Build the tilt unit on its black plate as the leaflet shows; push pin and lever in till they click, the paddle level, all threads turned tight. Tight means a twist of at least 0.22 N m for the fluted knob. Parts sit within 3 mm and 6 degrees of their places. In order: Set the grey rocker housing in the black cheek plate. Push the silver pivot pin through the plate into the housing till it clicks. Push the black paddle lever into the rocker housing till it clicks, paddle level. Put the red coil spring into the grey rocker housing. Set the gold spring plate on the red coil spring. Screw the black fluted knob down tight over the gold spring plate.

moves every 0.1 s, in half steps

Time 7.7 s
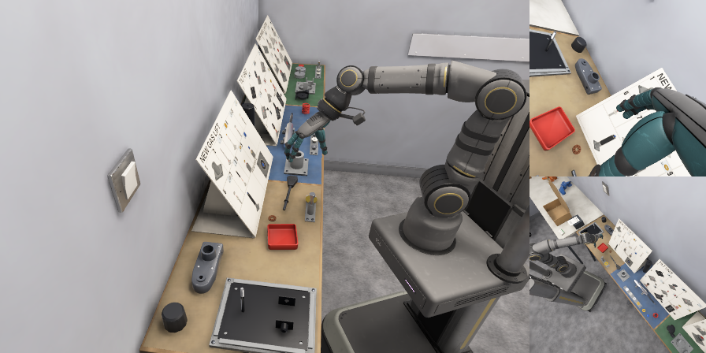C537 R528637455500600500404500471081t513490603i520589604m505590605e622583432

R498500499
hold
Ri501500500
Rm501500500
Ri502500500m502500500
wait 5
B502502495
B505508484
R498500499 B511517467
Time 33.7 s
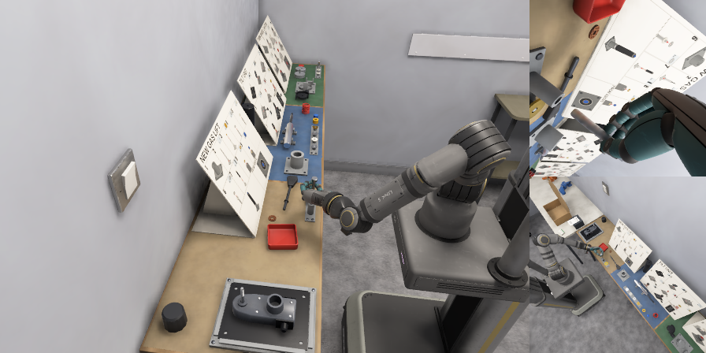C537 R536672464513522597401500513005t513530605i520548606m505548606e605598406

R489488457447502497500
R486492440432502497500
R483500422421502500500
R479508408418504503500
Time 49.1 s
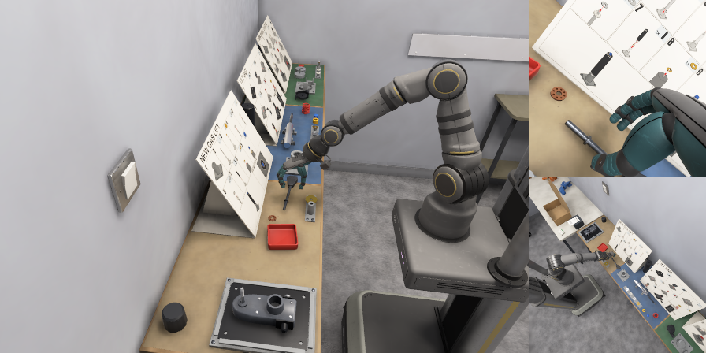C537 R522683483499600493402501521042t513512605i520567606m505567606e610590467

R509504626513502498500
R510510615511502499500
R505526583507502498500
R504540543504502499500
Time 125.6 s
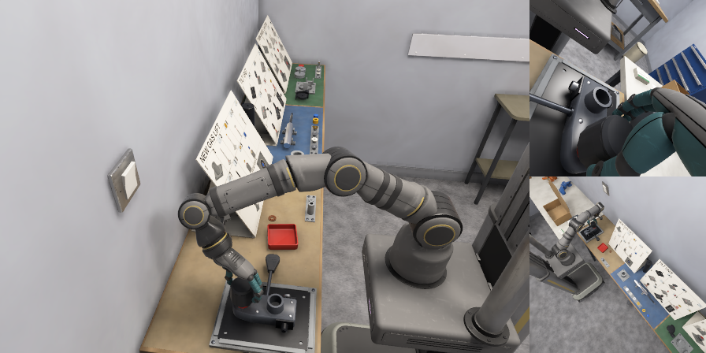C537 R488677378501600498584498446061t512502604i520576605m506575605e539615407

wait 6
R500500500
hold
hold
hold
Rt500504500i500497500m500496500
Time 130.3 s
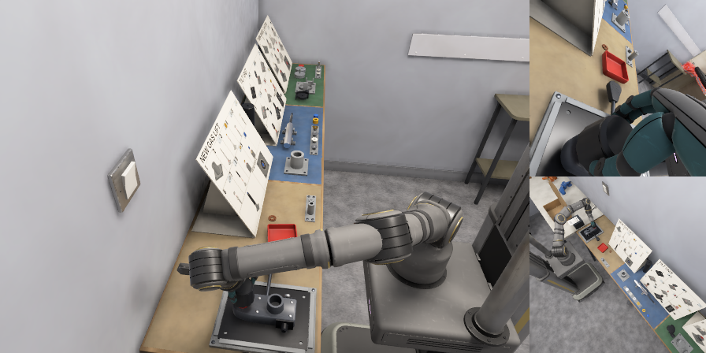C537 R487677379501600501556499583047t512507605i521566605m506567605e551621366

hold
Rt503523497i498489498
hold
hold
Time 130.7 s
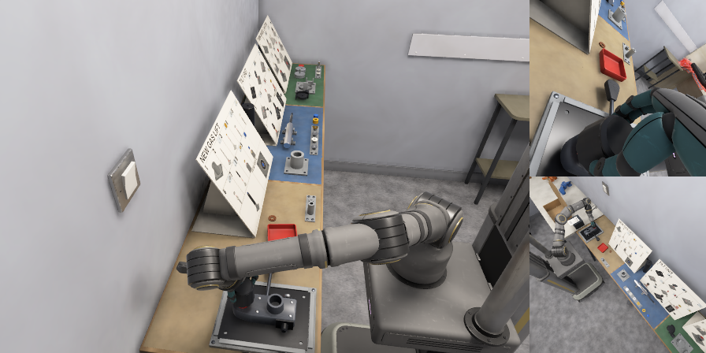C537 R487677379502600501559499581047t512507605i520566605m506567605e551621366

hold
R501498504
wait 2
Rt502518498i499492499m500491498
R501498504500498500500t501507500i499497500m500497500
Rt500499500i500501500m500501500
R499498502500492500500
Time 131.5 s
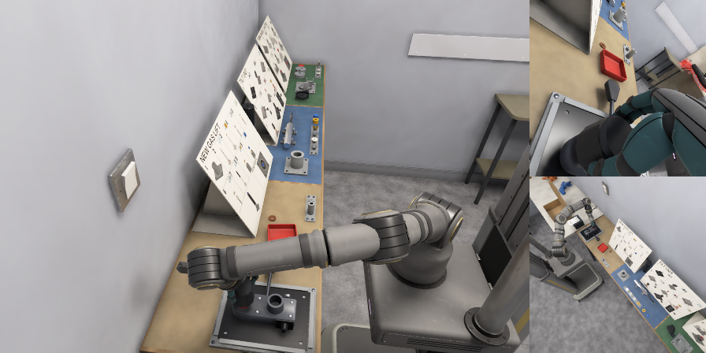C537 R487677379502600501558499581048t512505604i520566605m506567605e551621366

R499498502500470500500t500499500i500502500m500502500
R499498502500440500500t500499500i500503500m500503500
R499498502500406500500t500496500i500507500m500507500
R498498501500382500500t500496500i500508500m500507500e597428476
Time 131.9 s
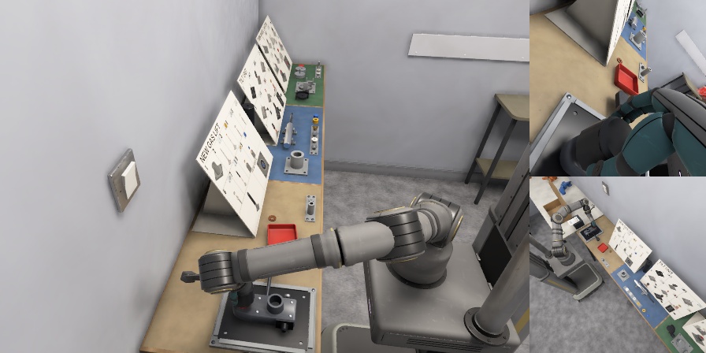C537 R487677379501600501538499592054t513503604i520568605m506569605e558616363

R498498499500366500500
R498498499500362500500t500501500
R498500499499360502500t500503500
R498500499499362502500
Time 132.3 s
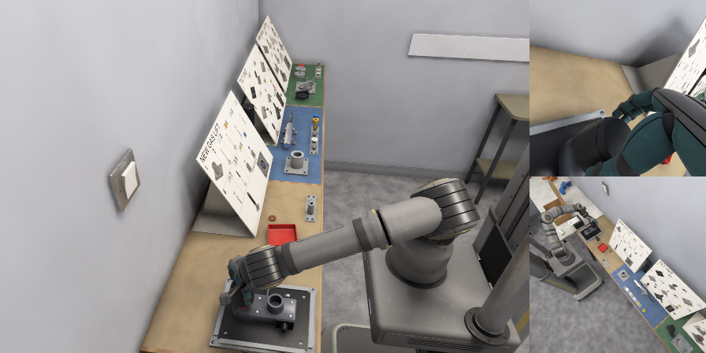C537 R486677379501600501450499587062t513501604i520575605m506575605e574601365

R501500498499362502500
R501502496500366500500t500502500
R501500498500388500500t500501500
R499498498499412502500
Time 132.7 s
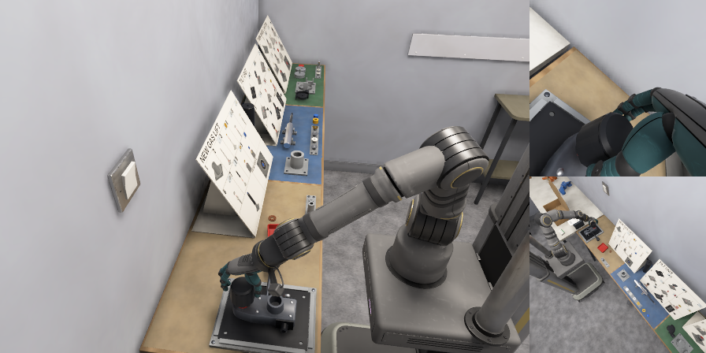C537 R487677378500600501403500523060t513503604i520575605m506576605e579588384

R498496499498428501500
R500496500498434501500e487490573
R499496504500436500500
R499496502500436500500
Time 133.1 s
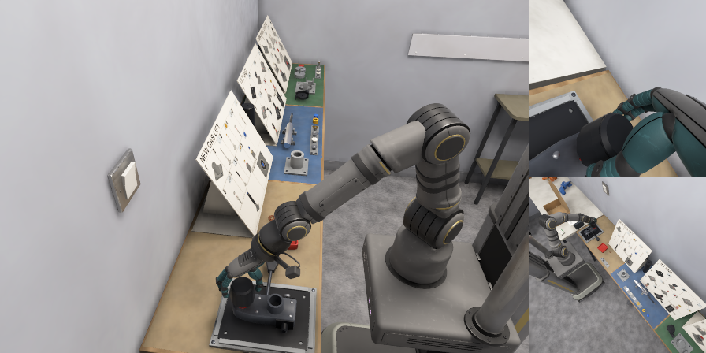C537 R487677378499600501401499486060t513503604i520575605m506576605e576586397

R498496501500436500500
R500498500498434499500
R501498498498420499500
R501498498498396499500e450522537
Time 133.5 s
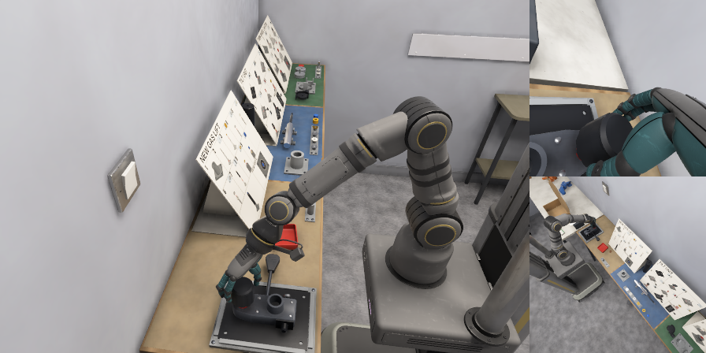C537 R487677378499600501418500443060t513503604i520576605m506576605e572587406

R500498500498376501500
R500500500498364501500
R501500502498362499500
R503500503500362500500
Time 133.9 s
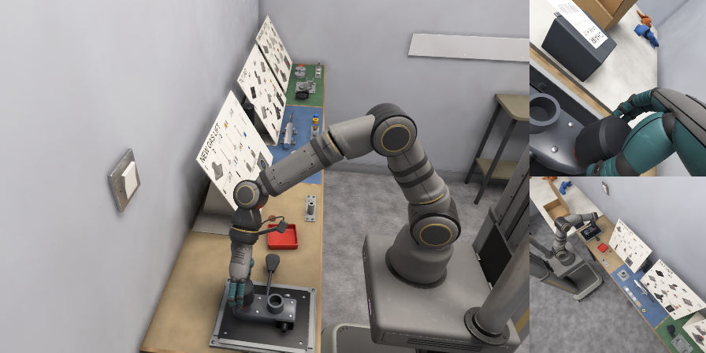C537 R487676377499600499473499404060t513503604i520576605m506576605e558595412

R503500505500362500500
R503500505500362500500
R503500505501374498500
R503500505501392498500
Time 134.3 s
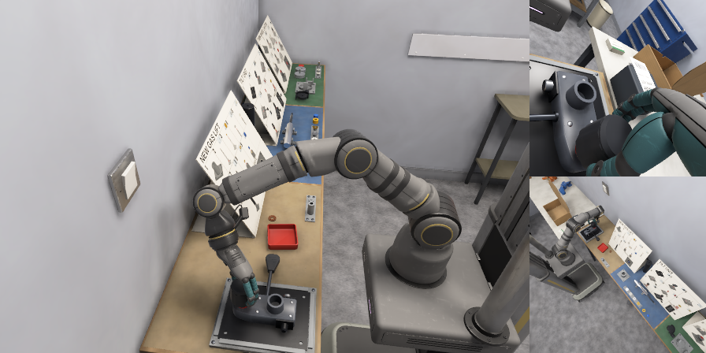C537 R488676378500600498562498422060t513503604i520576605m506576605e543610411

R503500503501424498500
R501500502500458500500
hold
hold
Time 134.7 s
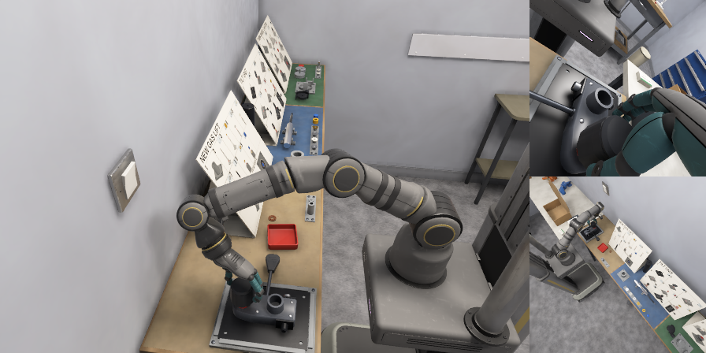C537 R488677378501600498585498448060t513503604i520576605m506576605e538617407

hold
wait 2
R500498500502502501500t500505500i500495500m500495500
hold
R499498502500504500500t500505500i500495500m500495500
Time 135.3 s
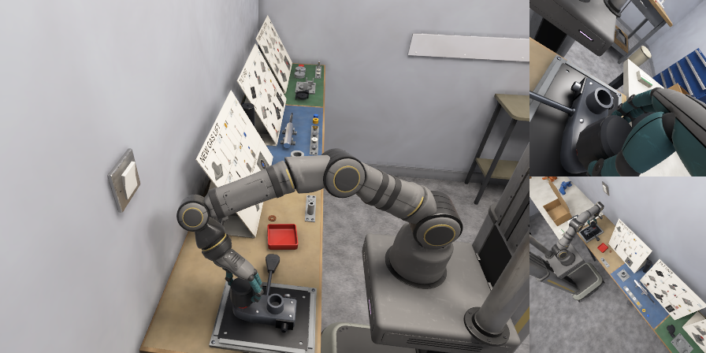C537 R488677378501600499585499447054t513505604i520572605m506572605e539616407

Rt499500500i500495500m500495500
R501498502500504500500i500495500m500495500
R502498501500508500500t500499500i500495500m500499500
R500498500500532500500t500502500i499500500
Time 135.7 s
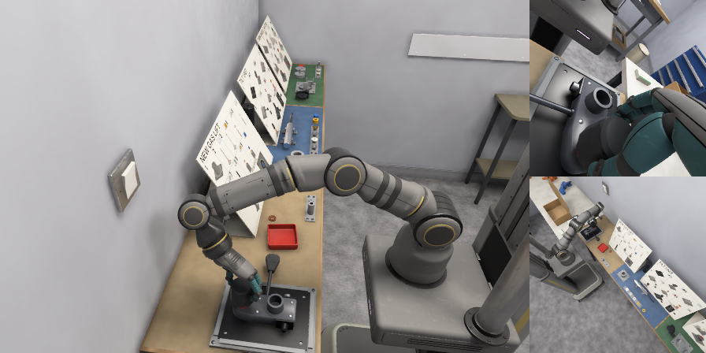C537 R488677378501600499583499444051t512505604i520567605m506569606e539616407

R498500499500560500500t501511500i500498500m500496499
R498500499500594500500t501518499i499493499m500492498
R498498499500618500500t502522497i499489498m499489497e567418526
R498498499500632500500
